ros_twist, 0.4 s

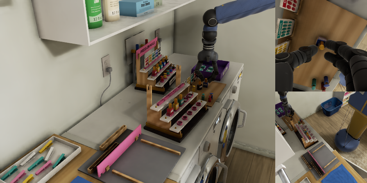R 849 -576 68, -1 -1 -100, -94 -34 1, 15, tips 0 -19 176, 15 18 178, -15 18 178. Camera 431 815 720, 48 -75 -46, -85 -53 -4

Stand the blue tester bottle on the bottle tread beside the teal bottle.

twist: {linear: {x: 0.001, y: -0.001, z: -0.006}, angular: {x: 0.00, y: 0.00, z: 0.00}}
gripper: {position: 0.001}
thumb: {thumb_x: 0.000, thumb_y: 0.017, thumb_z: 0.000}
index: {index_x: 0.000, index_y: -0.016, index_z: 0.000}
middle: {middle_x: 0.000, middle_y: -0.017, middle_z: 0.000}
